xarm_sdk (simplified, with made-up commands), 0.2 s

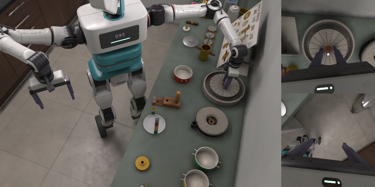R 346 -372 269, 0 0 -100, 0 -100 0, 128. L 422 529 62, 0 0 -100, 86 -50 0, 44. Base. Camera 1059 -252 1197, -54 21 -81, 37 93 0
right.set_servo_cartesian([345.9, -371.8, 269.0, -180.0, 0.0, 0.0])
right.set_gripper_position(850)
left.set_servo_cartesian([421.7, 528.6, 62.1, -180.0, 0.0, 59.8])
left.set_gripper_position(291)
base.move(0.0, 0.0, 0.0)

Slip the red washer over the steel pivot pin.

right.set_servo_cartesian([346.1, -371.6, 269.1, -180.0, 0.0, 0.0])
left.set_servo_cartesian([422.7, 528.0, 83.4, -180.0, 0.1, 59.8])
